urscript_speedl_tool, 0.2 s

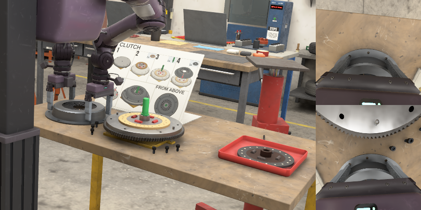R -182 470 1649, -1 100 1, -52 0 -86, 110. L -342 470 1746, 1 100 -1, 52 0 85, 110. Base. Camera 1296, 2 24 97, 100 -9 0

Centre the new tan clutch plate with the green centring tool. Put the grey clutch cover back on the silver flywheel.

speedl(in_tool([-0.002, -0.001, 0.000, 0.00, 0.00, 0.00]), a=5) # right
rq_move(0) # right
speedl(in_tool([-0.003, 0.000, 0.000, 0.00, 0.00, 0.00]), a=5) # left
rq_move(0) # left
set_base([0.000, 0.000, 0.00])
